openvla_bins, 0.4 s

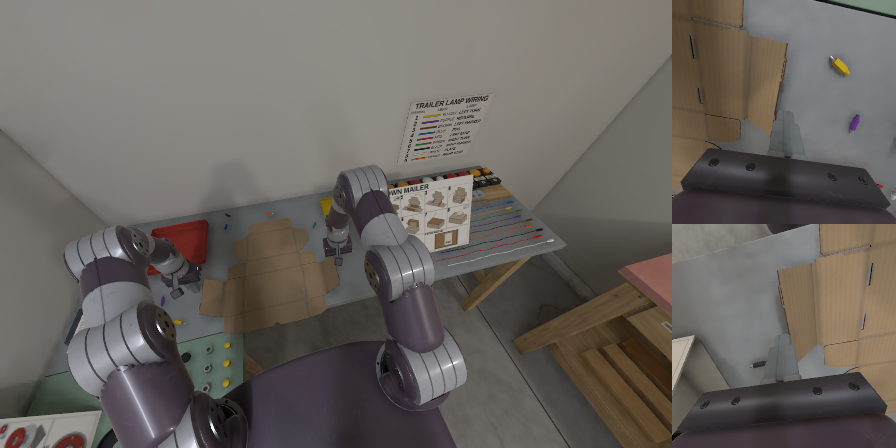R 4 137 903, 0 65 76, -97 17 -15, 0. L -486 222 829, 0 65 76, -97 18 -15, 0. Base. Camera 845, 0 -65 -76

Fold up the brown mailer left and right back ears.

82 104 164 128 128 128 0 150 92 174 128 128 128 1 128 128 128
